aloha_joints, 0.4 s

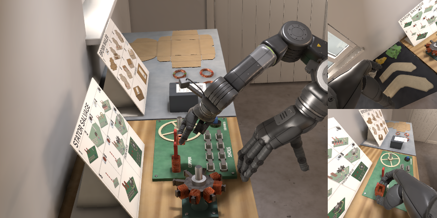R joints 132 23 -126 78 -97 80 -23, 691 -227 140, 52 14 -84, -5 -98 -20, 29, tips 15 25 124, 23 70 125, 6 70 125, -10 42 56, -22 41 51. L joints 135 52 -76 91 -93 101 -141, 528 283 360, -1 0 -100, -100 0 1, 96, tips 15 12 123, 21 -106 124, 4 -106 125, -13 -107 122, -28 -104 102. Torso joints 142. Base. Camera 723 1145 939, 1 -89 -45, -100 1 -5
[2.361, 0.900, -1.321, 1.589, -1.622, 1.757, -2.464, 1.00, 0.015, 0.012, 0.123, 0.021, -0.106, 0.124, 0.004, -0.106, 0.125, -0.013, -0.107, 0.122, -0.028, -0.104, 0.102, 2.308, 0.406, -2.192, 1.364, -1.685, 1.399, -0.401, 0.31, 0.015, 0.025, 0.124, 0.023, 0.070, 0.125, 0.006, 0.070, 0.125, -0.010, 0.042, 0.056, -0.022, 0.041, 0.051, 0.142, 0.000, 0.000, 0.000]

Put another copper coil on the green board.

[2.364, 0.900, -1.319, 1.589, -1.620, 1.760, -2.464, 1.00, 0.015, 0.012, 0.123, 0.021, -0.106, 0.124, 0.004, -0.106, 0.125, -0.013, -0.107, 0.122, -0.028, -0.104, 0.102, 2.248, 0.351, -2.195, 1.264, -1.810, 1.486, -0.514, 0.15, 0.016, 0.044, 0.119, 0.023, 0.062, 0.123, 0.006, 0.062, 0.123, -0.010, 0.042, 0.056, -0.021, 0.041, 0.051, 0.141, 0.000, 0.000, 0.000]
